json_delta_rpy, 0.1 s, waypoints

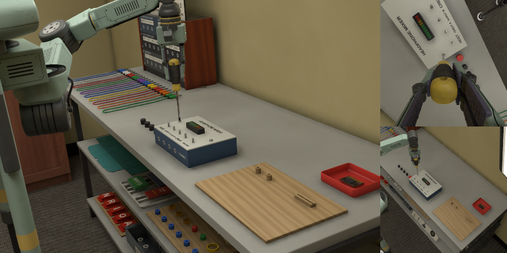R 665 139 222, 0 0 -100, -81 58 0, 30. Base. Camera -8 -1182 576, 44 83 -34, 86 -50 -8

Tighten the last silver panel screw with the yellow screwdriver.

{"arm": {"position": {"x": 1.5, "y": -1.4, "z": -2.0}, "rotation": {"roll": 0.2, "pitch": -0.7, "yaw": -29.0}, "grip": 0.16}, "base": {"forward": -0.3, "left": 0.2, "turn_left": 0.0}}
